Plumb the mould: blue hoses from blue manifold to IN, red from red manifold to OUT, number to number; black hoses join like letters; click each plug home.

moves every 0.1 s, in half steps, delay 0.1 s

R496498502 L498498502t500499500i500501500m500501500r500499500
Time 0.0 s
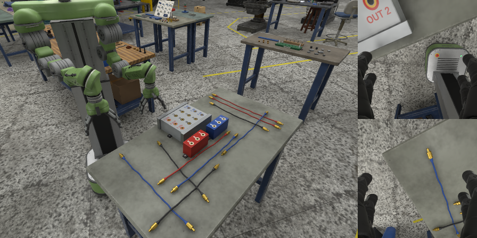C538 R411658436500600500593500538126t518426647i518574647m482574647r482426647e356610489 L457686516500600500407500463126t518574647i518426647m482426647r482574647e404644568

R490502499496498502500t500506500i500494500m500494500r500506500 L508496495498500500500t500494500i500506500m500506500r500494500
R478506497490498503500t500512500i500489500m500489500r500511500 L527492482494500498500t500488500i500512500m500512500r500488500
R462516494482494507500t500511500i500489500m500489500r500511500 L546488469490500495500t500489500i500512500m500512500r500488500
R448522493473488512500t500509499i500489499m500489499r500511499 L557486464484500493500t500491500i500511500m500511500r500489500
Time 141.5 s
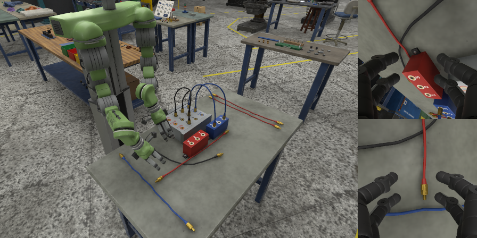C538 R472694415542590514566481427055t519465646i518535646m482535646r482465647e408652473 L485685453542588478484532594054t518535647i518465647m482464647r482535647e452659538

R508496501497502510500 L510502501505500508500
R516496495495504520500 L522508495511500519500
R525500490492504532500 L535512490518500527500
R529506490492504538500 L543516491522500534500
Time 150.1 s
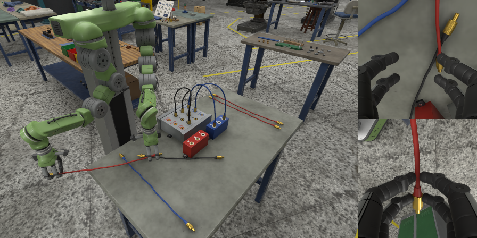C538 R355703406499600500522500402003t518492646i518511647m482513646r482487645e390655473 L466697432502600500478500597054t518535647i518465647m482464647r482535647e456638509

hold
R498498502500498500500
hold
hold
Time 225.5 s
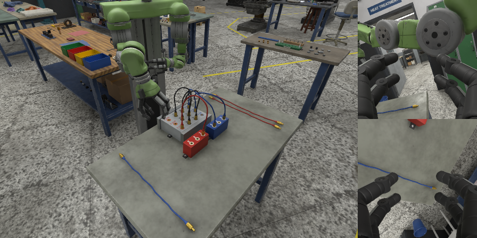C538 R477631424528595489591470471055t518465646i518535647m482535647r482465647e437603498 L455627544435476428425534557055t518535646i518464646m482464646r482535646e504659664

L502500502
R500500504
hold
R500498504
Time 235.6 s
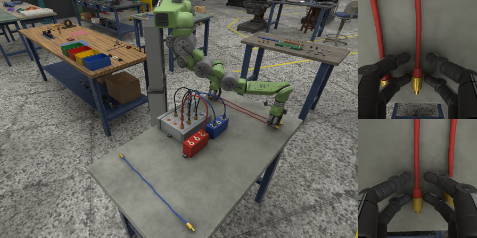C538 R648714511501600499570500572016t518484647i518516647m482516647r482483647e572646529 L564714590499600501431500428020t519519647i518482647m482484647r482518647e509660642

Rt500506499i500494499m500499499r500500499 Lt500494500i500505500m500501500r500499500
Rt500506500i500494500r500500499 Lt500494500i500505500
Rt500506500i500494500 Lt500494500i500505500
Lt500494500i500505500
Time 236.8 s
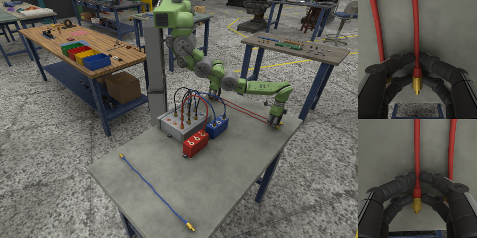C538 R648714511501600499570500572002t518492647i518510647m482512645r482486645e572646529 L564714590499600500431500428003t519509648i518489647m482487646r482514646e509660642

R498486502 L498490504i500557439r500445446
R498472502 L498476504504498498500m500555445
R498458504 L500464504504496494500
R497446510502502500500 L501456510505494486500
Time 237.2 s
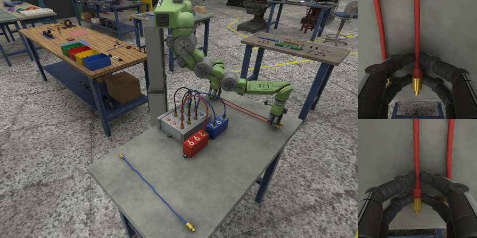C538 R648712511501600499570500572002t518491647i518510647m482512645r482487645e571646529 L565712591500600502431501428003t519509647i518490647m482487646r482513645e509659642

R499436516506506502500 L507452516507492478500
R500432524508508505500 L515452521508490472500
R502432528510508505500 L520452525508490468500
R504432532510506505500 L524454532506488464500
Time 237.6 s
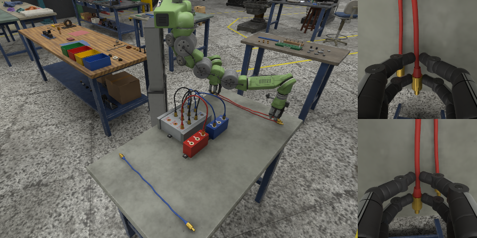C538 R648700514500600502572499569002t518491647i518510647m482512645r482487645e573642529 L567703594513599506436513424003t519509647i518490647m482487646r482513645e507657645

R506434534510506505500 L526454534505486460500
R506436536512508505500 L524454534503484458500
R504438536512508503500 L524454534501482458500
R504438536512508503500 L524454536499480458500
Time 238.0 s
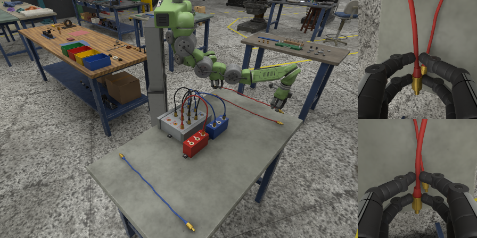C538 R649687520497600509576496565002t518491647i518510647m482512645r482487645e576634530 L573693600538592512450531419003t519509647i518490647m482487646r482513645e502656650

R503440538512506503500 L522454536499480456500
R505440538512506503500 L520452533497480456500
R506442536512506501500 L518454531495480456500
R506442536512508501500 L514454529493480455500
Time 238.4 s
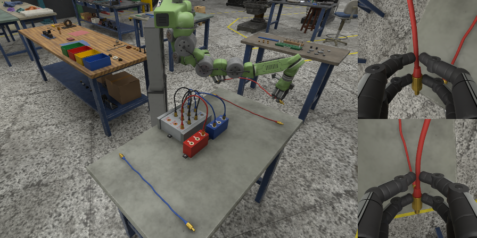C538 R651673529496598518579492560002t518491647i518510647m482512645r482487645e578623531 L579681608565574519477542413003t519509647i518490647m482487646r482513645e498658659

R506444536512508501500 L510454527493480455500
R506442536512506501500 L506452524493480457500
R506442534512506501500 L503452522493482457500
R506440534512508499500 L499452522493482457500
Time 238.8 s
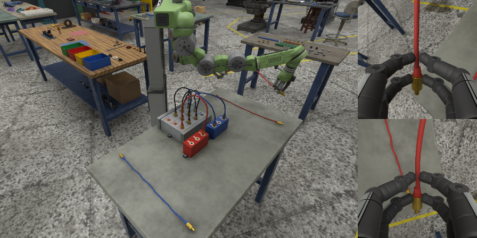C538 R652663536497597525582488556002t518491647i518510647m482512645r482487645e579616532 L582672613580555525499541409003t519509647i518490647m482487646r482513645e498658664

R504442534510508499500 L495452520491482457500
R504438536510506499500 L491452517491482459500
R504436536508506501500 L489452515493484461500
R504434536508506501500 L489450513494486466500
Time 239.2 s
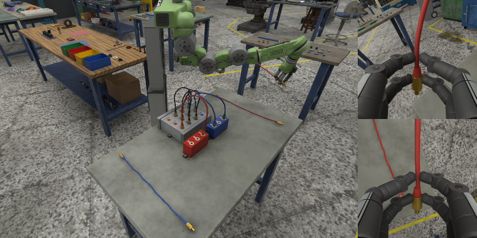C538 R654649544499594533585483550002t518491647i518510647m482512645r482487645e580605534 L581660618590529533524531408003t519509647i518490647m482487646r482513645e500659668

R504432536506506498500 L491450513494488470500
R504438532506504498500 L495456516496492476500
R502452524 L499466514497496484500
R499474514 L499480510499498492500
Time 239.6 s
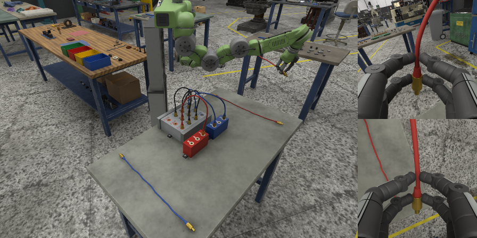C538 R655638551501593537587481546002t518491647i518510647m482512645r482487645e580597536 L580651621591514539535522409003t519509647i518490647m482487646r482513645e501659668

Rt500546461
hold
Re512532499 Le505544484
Le505544484
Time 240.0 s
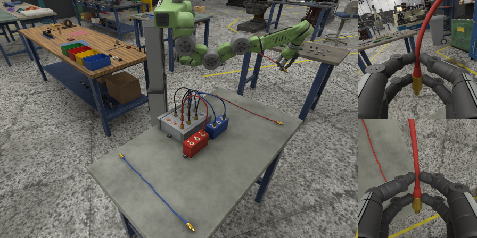C538 R656634553500593537587481546002t518491647i518510647m482512645r482487645e581595536 L581649622591511539537520409003t519509647i518490647m482487646r482513645e500659669

Ri500444439
Le503526488
hold
hold
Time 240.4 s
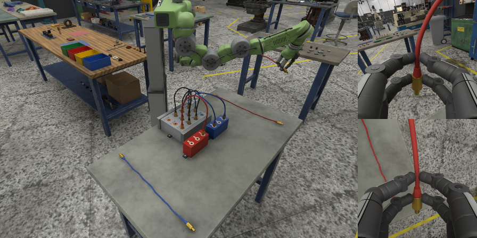C538 R656635553501593537587481546002t518491647i518509647m482512645r482487645e582599536 L581649622591511539537520409003t519509647i518490647m482487646r482513645e500662668

Le503512492
hold
hold
hold
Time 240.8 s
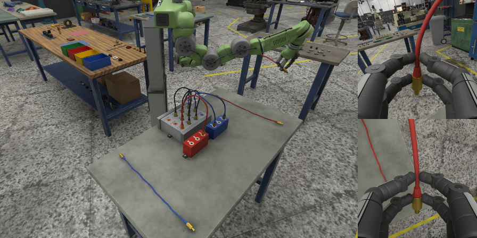C538 R656635553501593537587481546002t518491647i518509647m482512645r482487645e582599536 L581649622591511539537520409003t519509647i518490647m482487646r482513645e500664668

hold
B498498498
B492494494
B483488489
L490496493500500498500 B474481483
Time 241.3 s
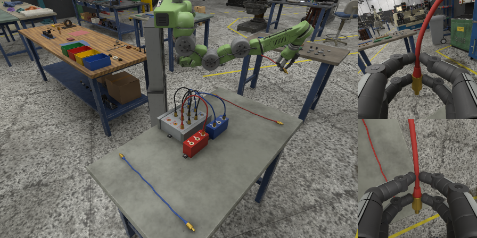C538 R655635551501593537587481546002t518491647i518509647m482512645r482487645e580599535 L580649621592511539536520409003t519509647i518490647m482487646r482513645e500664667

L487494491 B466475478
B459470473
B453466469
B449463466
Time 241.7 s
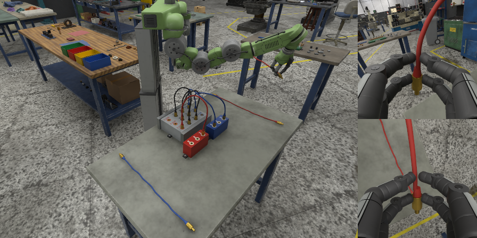C538 R638635532503593537590481540002t518491647i518509647m482512645r482487645e563599520 L568649606594510533531520407003t519509647i518490647m482487646r482513645e491664657

B445461464
Li500556440 B443459462
B442459461
B443460462
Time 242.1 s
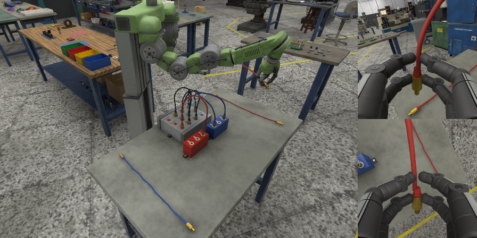C538 R609635501507593537593481531002t518491647i518509647m482512645r482487645e532599497 L546649582597511523521520404003t519509647i518490647m482487646r482513645e475664641

B445461464
B448463466
B454467469
B460471472
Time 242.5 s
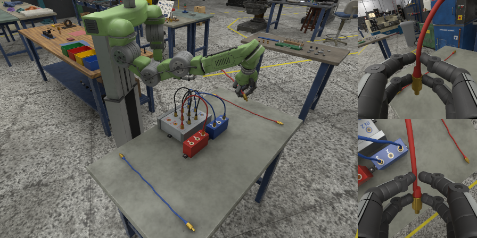C538 R574634473511593536596481521002t518491647i518509647m482512645r482487645e499599478 L520649560599510513511520403003t519509647i518490647m482487646r482513645e456664626

B467475477
B474481483
B482487489
B491494494
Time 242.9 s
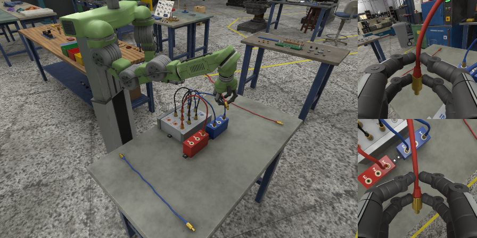C538 R550634457513593535597481514002t518491647i518510647m482512645r482487645e476599467 L503649547599510506504520402003t519509647i518490647m482487646r482513645e444664618

hold
hold
hold
hold
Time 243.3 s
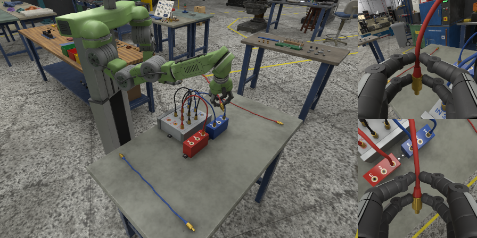C538 R548635455513593535597481513002t518491647i518510647m482512645r482487645e473599465 L501649546599511505503520402003t519509647i518490647m482487646r482513645e442664617

hold
hold
hold
hold
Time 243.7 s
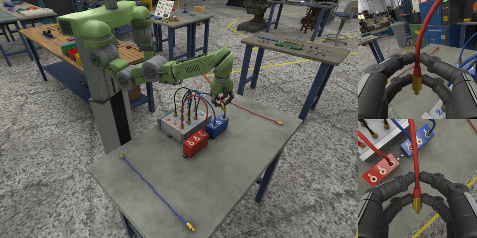C538 R548634455514593535597481513002t518491647i518510647m482512645r482487645e472599466 L501649546599510505503520402003t519509647i518490647m482487646r482513645e442664617

hold
hold
hold
hold
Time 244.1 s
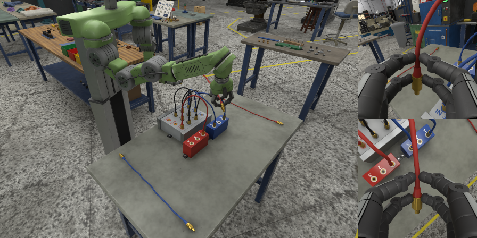C538 R548635455513593535597481513002t518491647i518510647m482512645r482487645e472599465 L501649546599510505503520402003t519509647i518490647m482487646r482513645e442664617

R492518499504506498500 L489504485498500498500
R490540499508512495500 L484512467498502496500
R494564496519522491500 L483516459497504490500
R500578494527532488500 L483514459495506486500
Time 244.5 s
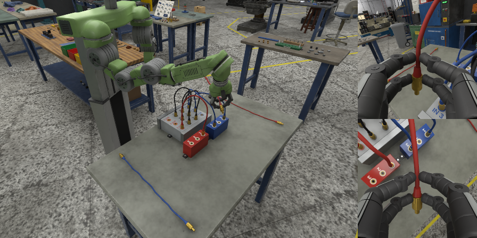C538 R547640455518591538597478507002t518491646i518510647m482512645r482487645e469608465 L499650542600509504503519402003t519509647i518490647m482487646r482513645e442666613

R496590494535540484500 L478514466495508484500
R486592495541542485500 L472516474495512482500
R470590496547540485500 L465522482493512482500
R458586495551538485500 L457526485491512481500
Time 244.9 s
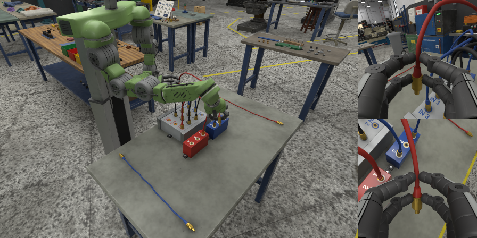C538 R547656454536579550593472478002t518491646i518510647m482512645r482487645e461624463 L496653535600498499499516401003t519509647i518490647m482487646r482513645e444667611

R444582494555534488500 L449532481491512483500
R432576492557528488500 L444536474491510487500
R425562489559518488500 L440540462490508493500
R421548489559510488500 L437542450490506499500
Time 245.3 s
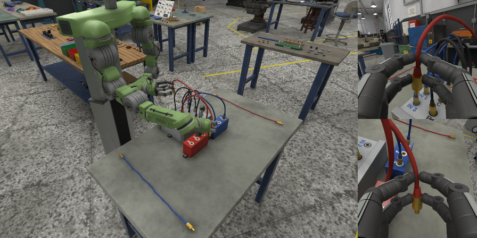C538 R537673453556552564582479446002t518491646i518509647m482512645r482487645e444643464 L486659531599486492493510401003t519509647i518491646m482487646r482513645e446669610

R425530487555502488500 L442544436492502505500i500556441
R435514490549494487500 L451542425491498511500
R450496493541488485500 L463540415493496518500
R468490500533486486500 L482540415495494520500
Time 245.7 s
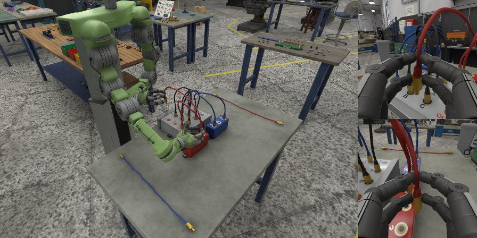C538 R521679450561516578579497439002t518491646i518510647m482512645r482487645e436649459 L474670515599489491492503400003t519509647i518491646m482487646r482513645e440673589

R495496516523488489500 L511540431497494518500
R516508531512492495500 L535538454499496512500
R527514544 L549532479499500508500
R527514544500498500500 L548522497
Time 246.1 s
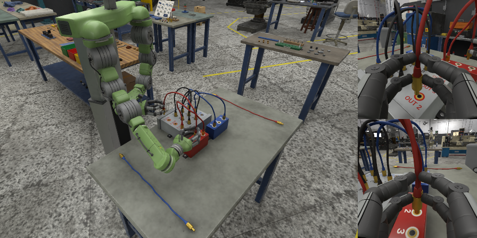C538 R521679453556500583583500444002t518491646i518510647m482512645r482487645e440649457 L477678502600499496496500400003t519509647i518491646m482487646r482513645e437673578

R518510531 L532512504
hold
hold
hold
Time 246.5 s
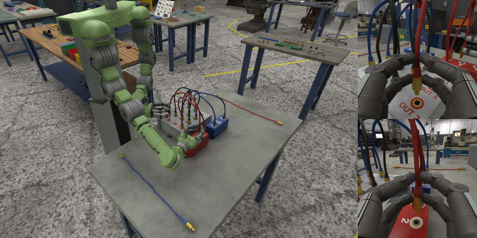C538 R524681458555500583583500445002t518491646i518510647m482512645r482487645e441650459 L482681502600500495495500400003t519509647i518491646m482487646r482513645e438674579

hold
hold
L502498506
Lt500453460
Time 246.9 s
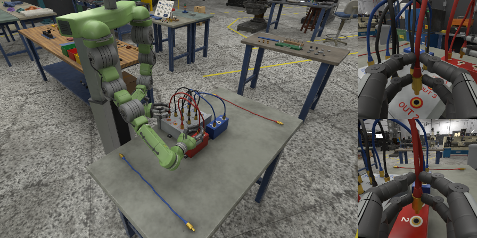C538 R524681458555500583583500445002t518491646i518510647m482512645r482487645e441650459 L482681501600500495495500400003t519509647i518491646m482487646r482513645e438674579

hold
L498498502
hold
R498500502500500498500 L498500502
R492506501498500496500 L494510502498500498500
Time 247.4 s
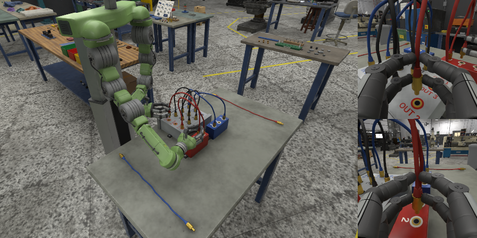C538 R524681458555500583583500445002t518491646i518510647m482512645r482487645e441650459 L483680502600500495495500400002t519509647i518491646m482487646r482513645e438674580

R488514501494500496500 L490520501498500496500
R490516501 L490520501
R496514502 L494516502
R500512502 L498514502
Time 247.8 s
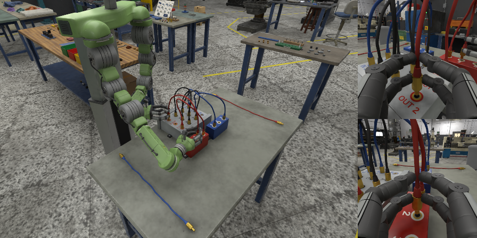C538 R522684458555501583583497445002t518491646i518510647m482512645r482487645e441651458 L481684501600498495495500400002t519509647i518491646m482487646r482513645e437674579

R500514502 L500516502
R500516502 L500516502
R498516504 L500516502
R498514504 L500514502
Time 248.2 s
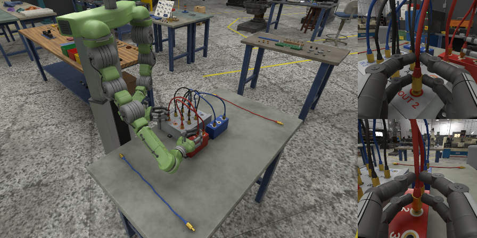C538 R522686458555501583583497445002t518491646i518510647m482512645r482486645e442651457 L481686501600498495495499400002t519509647i518491646m482487646r482513645e437674578

hold
hold
hold
hold
R500518504498500502500 L502518502500500504500
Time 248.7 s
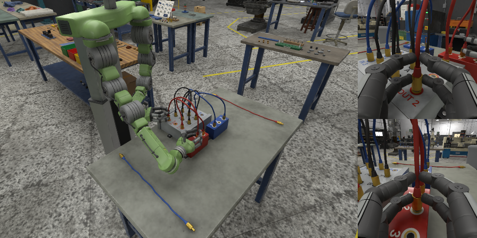C538 R522687458555501583583497445002t518491646i518510647m482512645r482487645e442651456 L481687501600498495495500400002t519509647i518491646m482487646r482513645e437674578

R502530504496500502500 L504530500
R502538504496500504500 L506538500502498506500
R502546504498500506500 L508546501501498508500
R504540502 L508540501
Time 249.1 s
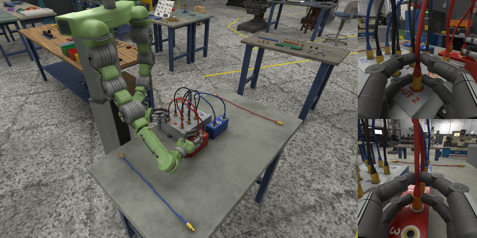C538 R523688458556502583583495444002t518491646i518510647m482512645r482486645e443651456 L481689501600498495495499400002t519510647i518491646m482487646r482513645e437674577

L510538499503500508500m500556445
R506538502500498506500r500554449
R504534502e495516508 L508534501r500446447
R502520502502498504500e487518513 L504518502504500504500
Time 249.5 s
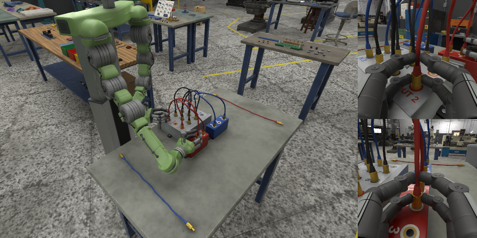C538 R522689458556503583583495444002t518491646i518510647m482511645r482486645e444651454 L481689501600498495495498400002t519510647i518491646m482486646r482512645e437674576

R498504502506498502500e485514517 L500502502502500500500
R498498502506500500500 L500498502
R498494504 L498494504
Rm500447448 L498494504500500500500
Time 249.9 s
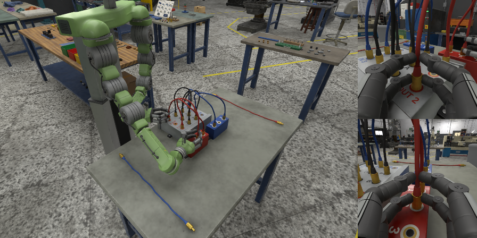C538 R523688457555501583583497445002t518491646i518509647m482511645r482486645e442653457 L481689501600498495495500400002t519510647i518491646m482486646r482512645e437674577

R498494504
hold
hold
hold
